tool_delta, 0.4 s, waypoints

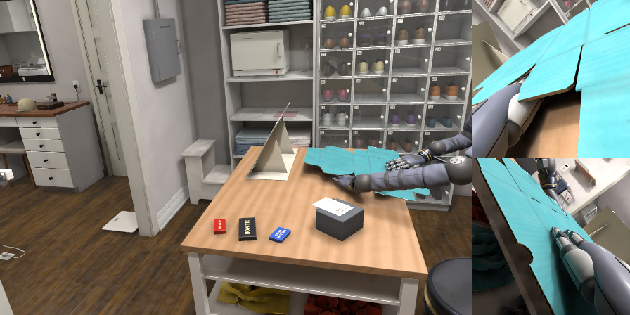R 714 734 1502, -52 85 4, -79 -47 -38, 30, tips 55 104 75, 27 144 96, 4 154 102, -17 145 97, -40 121 87. L 433 734 1380, -5 91 40, 12 40 -91, 30, tips 55 -104 74, 27 -143 97, 4 -153 101, -18 -145 97, -40 -123 85. Base. Camera 1523, -3 36 93, 100 7 0

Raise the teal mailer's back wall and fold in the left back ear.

R504491502518513500499t501498503i501496505m500499500r500499501l500502497 L499500501500500499499t502500500i500500500r500500500 B500500500
